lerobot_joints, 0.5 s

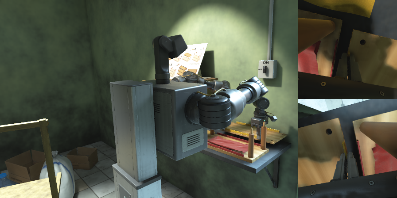R joints 96 -8 -130 36 -69 36 45, 675 -102 866, 0 0 -100, -100 -5 0, 4. L joints 98 1 -124 50 -69 28 54, 663 136 866, -1 0 -100, 100 5 -1, 4. Torso joints 681. Base. Camera -519 -729 1368, 55 81 -19, 82 -57 -6
{"right_j1.pos": 96.3, "right_j2.pos": -8.0, "right_j3.pos": -129.7, "right_j4.pos": 35.9, "right_j5.pos": -69.2, "right_j6.pos": 36.0, "right_j7.pos": 45.4, "right_grip.pos": 3, "left_j1.pos": 98.3, "left_j2.pos": 1.0, "left_j3.pos": -123.5, "left_j4.pos": 49.6, "left_j5.pos": -68.8, "left_j6.pos": 27.8, "left_j7.pos": 54.3, "left_grip.pos": 3, "t1.pos": 681.2, "forward.pos": 0.0, "left.pos": 0.0, "turn_left.pos": 0.0}

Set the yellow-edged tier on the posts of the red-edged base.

{"right_j1.pos": 96.4, "right_j2.pos": -7.0, "right_j3.pos": -126.9, "right_j4.pos": 37.1, "right_j5.pos": -69.9, "right_j6.pos": 33.1, "right_j7.pos": 45.2, "right_grip.pos": 0, "left_j1.pos": 98.4, "left_j2.pos": 1.5, "left_j3.pos": -122.8, "left_j4.pos": 50.6, "left_j5.pos": -68.9, "left_j6.pos": 26.6, "left_j7.pos": 54.5, "left_grip.pos": 0, "t1.pos": 738.6, "forward.pos": 0.0, "left.pos": 0.0, "turn_left.pos": 0.0}
